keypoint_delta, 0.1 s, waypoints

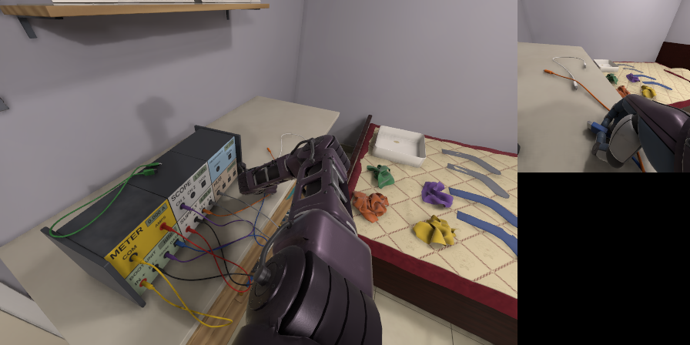R 20 571 609, -20 84 50, 93 0 36, 1, tips 15 28 90, 16 46 91, 6 37 62, -8 34 55, -18 33 50. Base. Head -66 39. Camera 1375, 0 63 78, 100 0 0

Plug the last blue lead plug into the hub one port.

R500500500504499502495499498t502518490i503484489m500500496r500500497l501500497 B500500500 E501500
